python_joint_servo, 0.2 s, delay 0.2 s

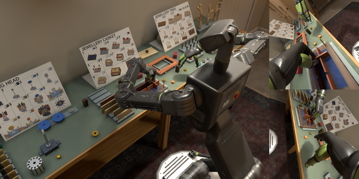R joints 49 88 -55 126 94 -49 -16, 371 -285 127, 1 0 -100, 65 76 1, 96, tips 15 -12 123, 21 106 124, 4 106 125, -13 107 122, -28 104 102. L joints 68 21 -75 83 92 -61 -36, 476 -35 67, -2 -4 -100, -1 100 -4, 0, tips 16 -37 124, 16 -53 126, 6 -45 63, -10 -43 56, -22 -42 51. Torso joints 394. Base. Camera -391 886 1125, 56 -50 -67, -67 -74 -1
right.servo_j([0.848, 1.537, -0.963, 2.198, 1.647, -0.851, -0.278])
right.gripper.move(0.096)
right.move_thumb(0.015, -0.012, 0.123)
right.move_index(0.021, 0.106, 0.124)
right.move_middle(0.004, 0.106, 0.125)
right.move_ring(-0.013, 0.107, 0.122)
right.move_little(-0.028, 0.104, 0.102)
left.servo_j([1.185, 0.374, -1.311, 1.447, 1.602, -1.064, -0.630])
left.gripper.move(0.000)
left.move_thumb(0.016, -0.037, 0.124)
left.move_index(0.016, -0.053, 0.126)
left.move_middle(0.006, -0.045, 0.063)
left.move_ring(-0.010, -0.043, 0.056)
left.move_little(-0.022, -0.042, 0.051)
torso.move(0.394)
base.move(0.000, 0.000, 0.000)

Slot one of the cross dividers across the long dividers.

left.servo_j([1.168, 0.370, -1.315, 1.431, 1.595, -1.052, -0.647])
left.move_thumb(0.017, -0.045, 0.122)
left.move_index(0.018, -0.043, 0.123)
left.move_ring(-0.011, -0.043, 0.056)
